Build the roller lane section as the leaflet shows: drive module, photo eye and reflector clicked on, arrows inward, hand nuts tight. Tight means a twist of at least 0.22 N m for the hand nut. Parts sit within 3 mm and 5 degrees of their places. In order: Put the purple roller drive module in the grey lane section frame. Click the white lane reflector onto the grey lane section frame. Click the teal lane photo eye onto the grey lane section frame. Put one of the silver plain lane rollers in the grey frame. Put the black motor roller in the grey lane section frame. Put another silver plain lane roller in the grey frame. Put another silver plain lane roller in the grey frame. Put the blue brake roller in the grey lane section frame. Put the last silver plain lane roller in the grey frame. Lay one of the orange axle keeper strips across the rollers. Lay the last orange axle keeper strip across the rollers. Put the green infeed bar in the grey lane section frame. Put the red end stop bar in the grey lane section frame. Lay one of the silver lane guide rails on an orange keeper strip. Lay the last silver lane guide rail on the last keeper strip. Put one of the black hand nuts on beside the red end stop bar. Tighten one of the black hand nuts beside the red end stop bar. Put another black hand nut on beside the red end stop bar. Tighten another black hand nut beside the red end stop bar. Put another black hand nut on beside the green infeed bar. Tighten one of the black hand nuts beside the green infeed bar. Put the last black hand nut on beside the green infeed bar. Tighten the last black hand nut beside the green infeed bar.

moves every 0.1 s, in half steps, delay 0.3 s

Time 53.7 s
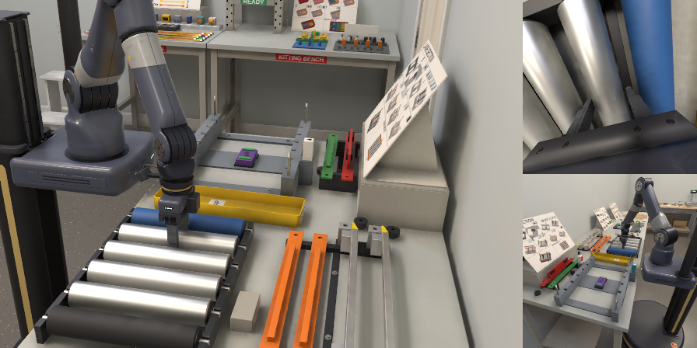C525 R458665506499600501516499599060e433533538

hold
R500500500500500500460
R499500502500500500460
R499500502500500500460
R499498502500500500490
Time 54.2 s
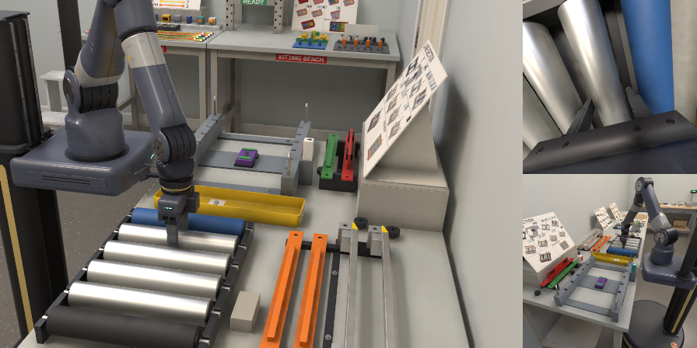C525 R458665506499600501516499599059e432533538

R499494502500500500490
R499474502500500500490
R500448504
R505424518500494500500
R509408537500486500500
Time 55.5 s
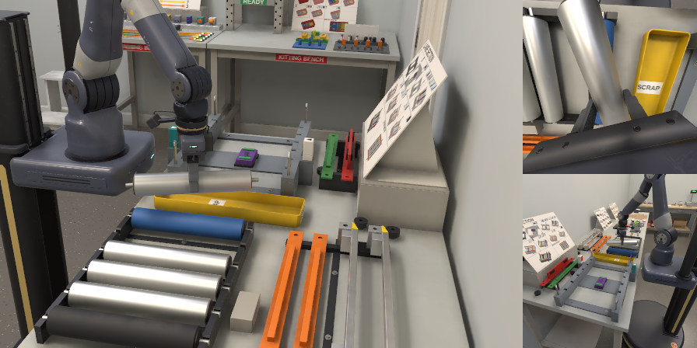C525 R465641533499600500478500598050e422517565

R529496617500430500500
R527496612501432498500
R526496609503430499500
R526496609503430499500
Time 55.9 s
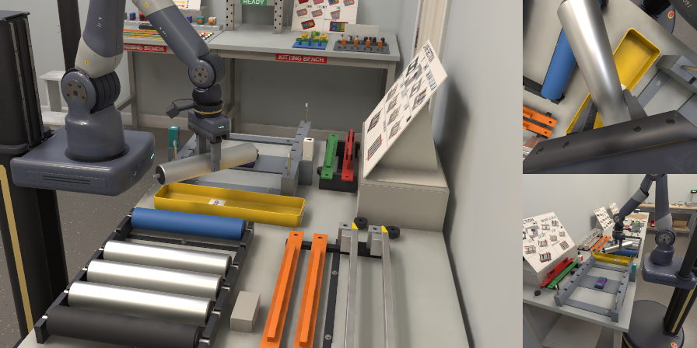C525 R470640555499600500439499579050e422515576

R526496609502430501500
R527496608502432501500
R528496610503430499500
R528496610501430498500
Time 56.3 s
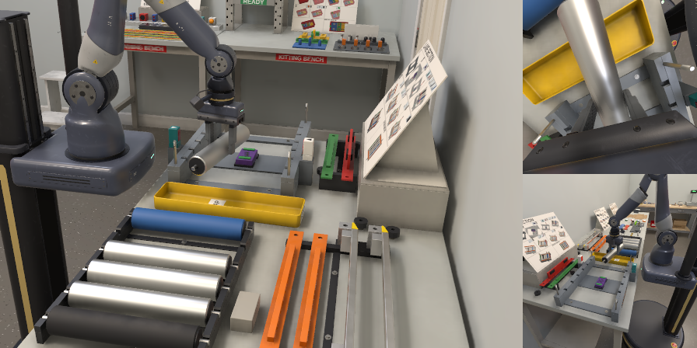C525 R477640582499600500405499531050e424515584

R526496609501430498500
R528496610502430501500
R530496616502430501500
R531498618503432499500
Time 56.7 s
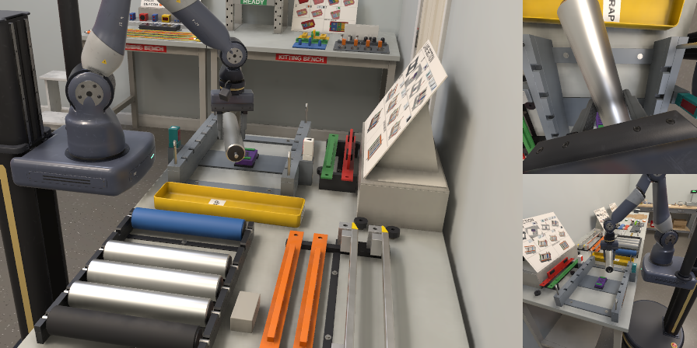C525 R482640606499600499402499480050e429517593

R530498620503434499500
R529498622500436500500
R529500622501438498500
R529502617503444499500
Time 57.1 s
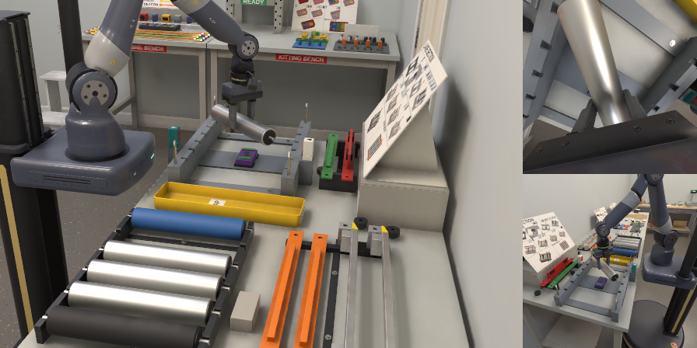C525 R488640627499600499421499439050e435521604

R526506605503454499500
R522512590501464498500
R517518568501474498500
R511522543500484500500
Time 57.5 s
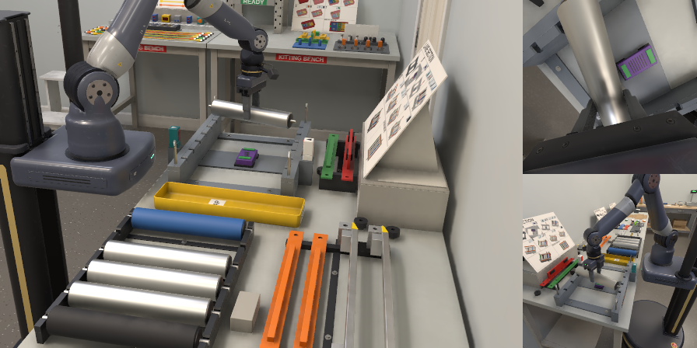C525 R494641653499600499458499409050e441530618

R505512518
hold
hold
hold
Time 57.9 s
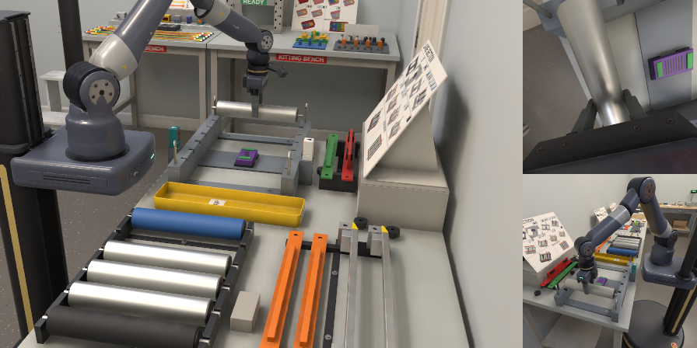C525 R498646671499600499483499402050e445538627

R498496499
hold
hold
R497494496
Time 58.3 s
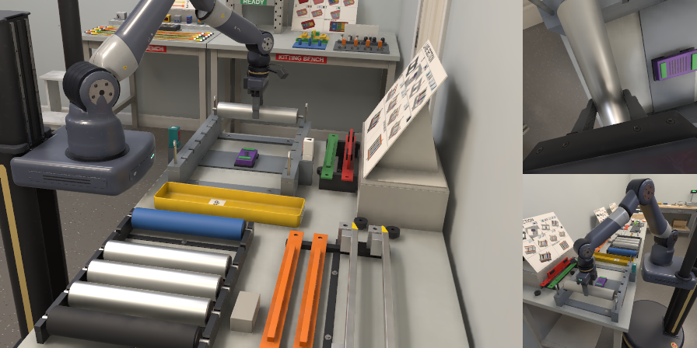C525 R499647672499600499483499401050e446539628

hold
R499494497
hold
R498502499
R498514499501498498500
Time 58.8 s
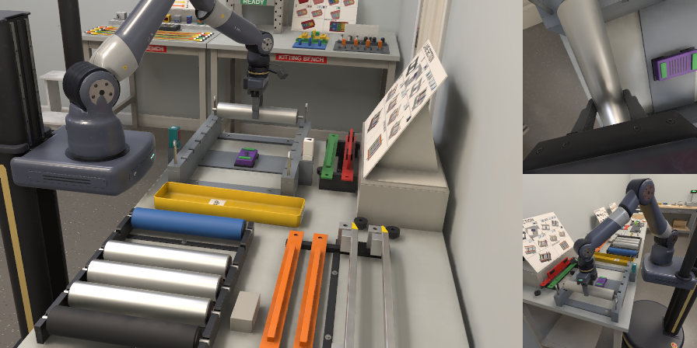C525 R499647672499600499483499401050e446539628

R498524499
R499528497
R499530497
R498526499
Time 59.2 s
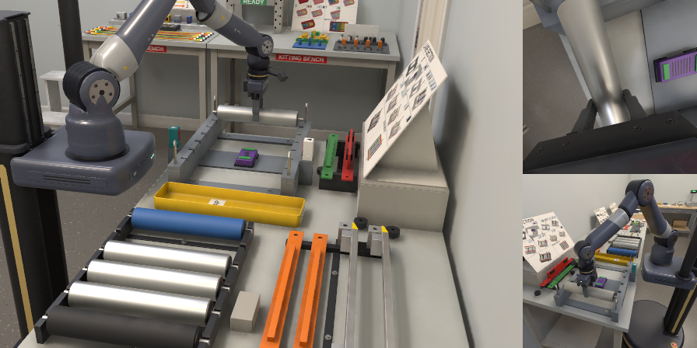C525 R499649672500600499483499401050e446540628

R498516499
hold
hold
R498496499
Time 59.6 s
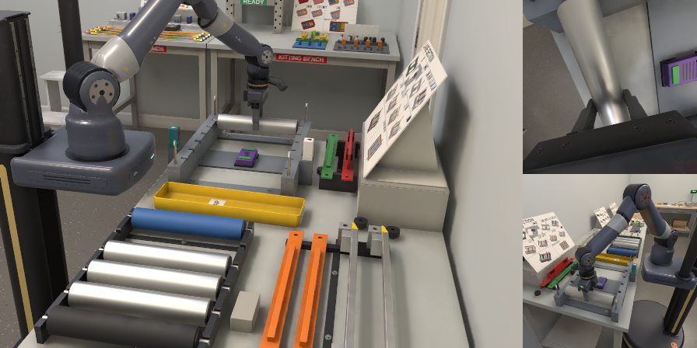C525 R499657672500600499484499401050e449543630

hold
R498500499500500500510
R498500499500500500508
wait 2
R497484496
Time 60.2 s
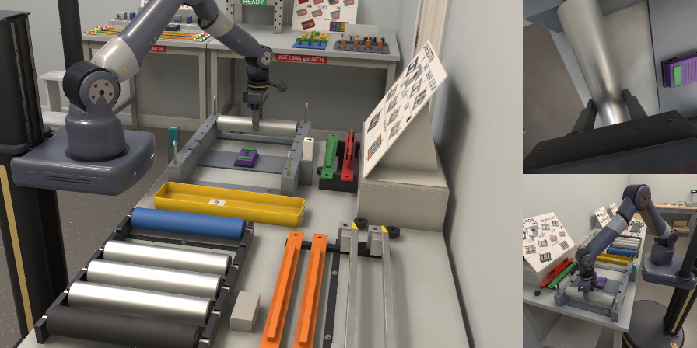C525 R499658672500600499484499401050e449544631

R497458496
R496436485
R491426463
R484440431
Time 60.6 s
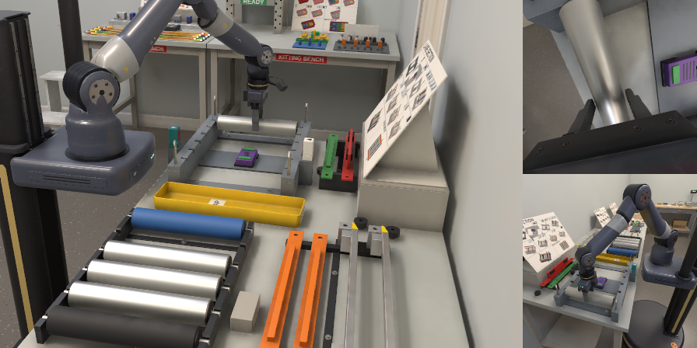C525 R499655672500600499484499401058e449543630

R478468397
R474492377
R472498372
R470498371
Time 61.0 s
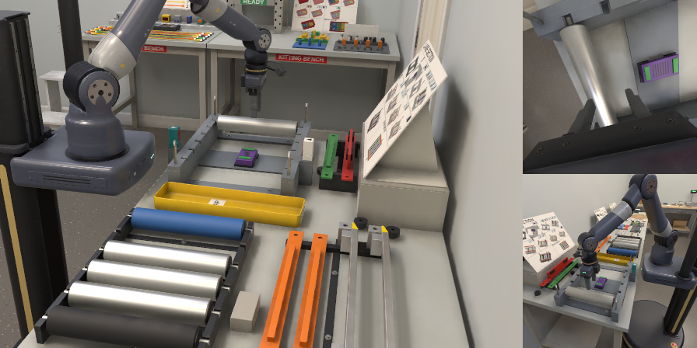C525 R497642661500600500484500401058e443533622

R469498368
R472498372
R472498372
R471498369
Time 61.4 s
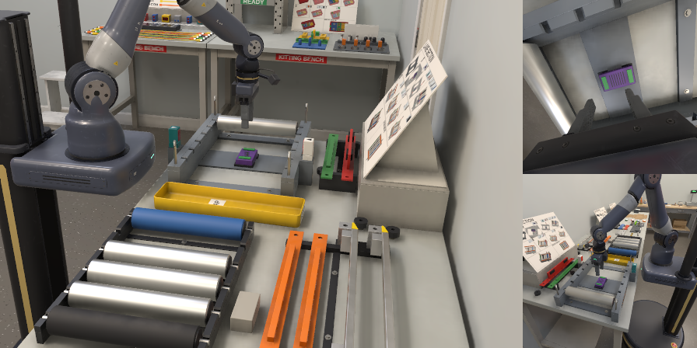C525 R491642634500600500484500401058e438524608

R471498369
R472498372
R473498370
R473498370
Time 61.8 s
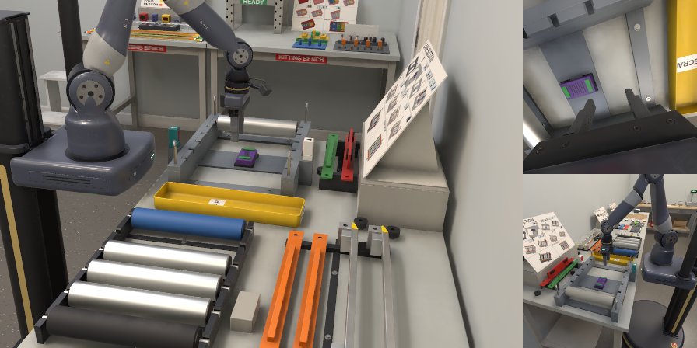C525 R484642606500600500484500401058e432518595

R473500370
R472500367
R472498367496500500500
R472498372
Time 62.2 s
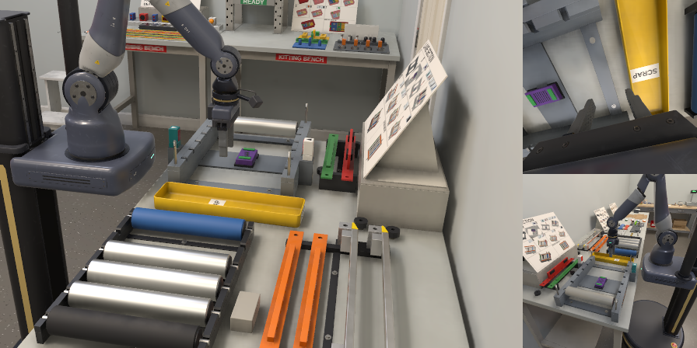C525 R479641582500600501484501401058e427516584

R473498370497500501500
R473498370
R473498368
R473500368
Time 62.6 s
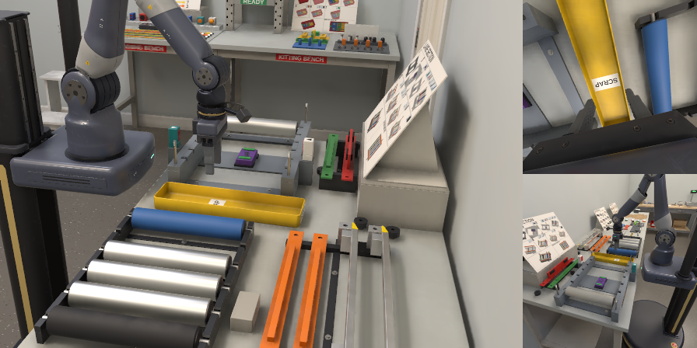C525 R472641551500600500484500401058e424516574

R472500367
R473498370
R472498372
R472500367
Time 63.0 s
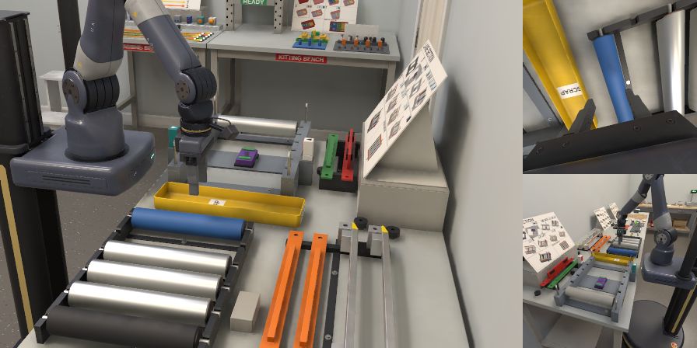C525 R467641527500600501484501401058e424518561

R473500370
R473500370
R471498369
R472500372
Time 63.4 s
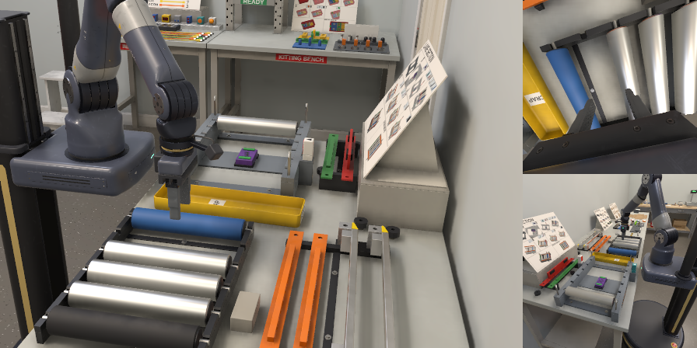C525 R460641496500600501484501401058e424523547

R473500370
R472504372
R471508374
R474516382
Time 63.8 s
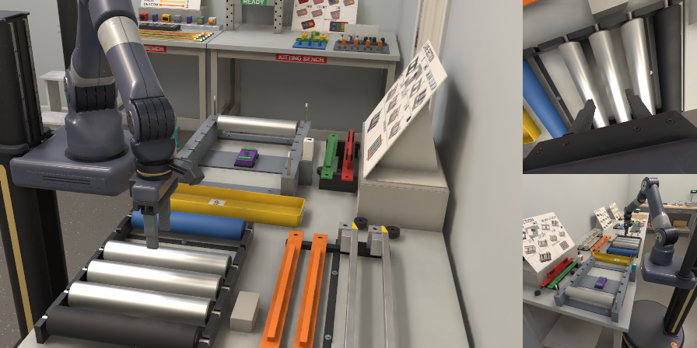C525 R454641468500600501484501401058e423532532

R478526397497502501500
R482536421
R490542451
R496534476
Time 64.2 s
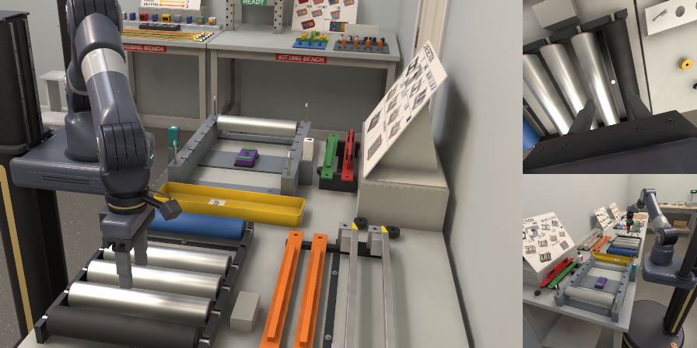C525 R449643444500600501484501401058e421548516

R499516493
R500502500
hold
hold
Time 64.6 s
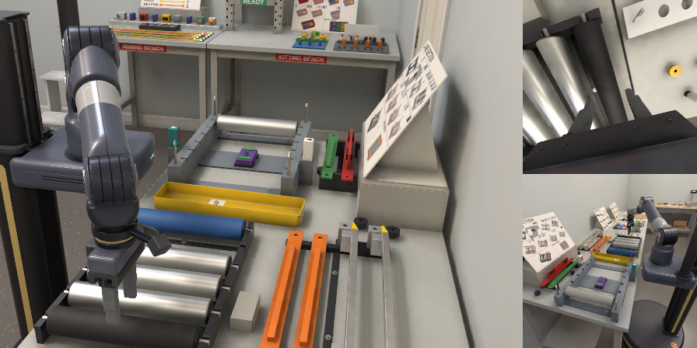C525 R446652432500600500483500401058e421562507

hold
hold
R502496505
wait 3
R497514507500498500503
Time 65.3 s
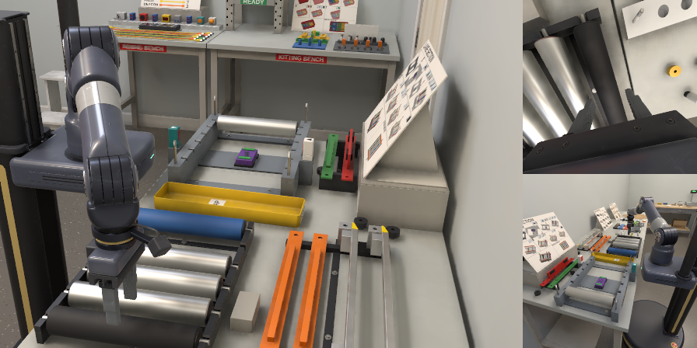C525 R446652432500600500483500401058e421562507

R495532511
R497544507501500498500
R498548504
R499546502500500500500
